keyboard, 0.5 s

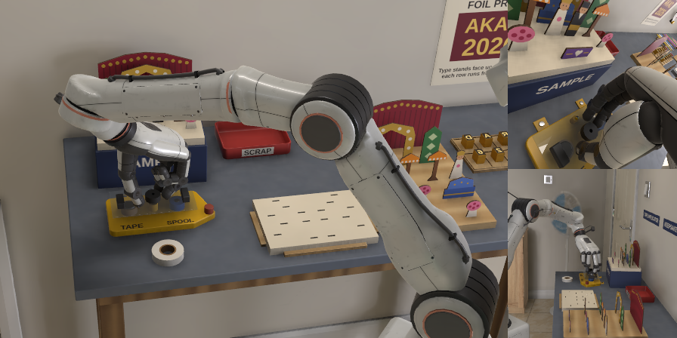R -152 971 1289, -1 100 0, 74 0 68, 34, tips 21 39 177, 33 95 178, 9 95 178, -14 57 94, -31 55 85. Camera 1025, 3 58 82, 100 -4 0

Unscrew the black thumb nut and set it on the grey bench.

> d1 r1 x16 thumb 0 6 0 index 0 -8 0 middle 0 -5 0
